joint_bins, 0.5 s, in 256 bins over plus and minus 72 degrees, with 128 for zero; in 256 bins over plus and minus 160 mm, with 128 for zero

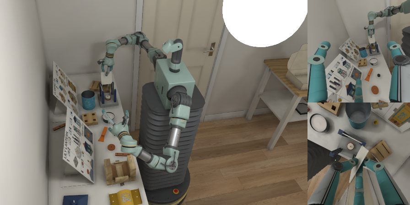R joints 77 84 -71 120 -123 103 -85, 394 -423 235, 18 7 -98, -1 -100 -7, 0, tips 0 -9 147, 5 5 146, -5 5 145. L joints 25 44 4 110 -83 89 -149, 441 203 368, 17 -98 -7, -96 -18 22, 142, tips 0 82 147, 71 -41 147, -71 -41 147. Torso joints 458. Base. Camera 625 1348 1491, -26 -72 -65, -96 27 9

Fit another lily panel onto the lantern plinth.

127 128 128 127 128 127 126 28 128 128 128 128 128 128 128 128 128 128 128 128 128 128 128 128 255 128 128 128 128 128 128 128 128 128 128 128 128 128
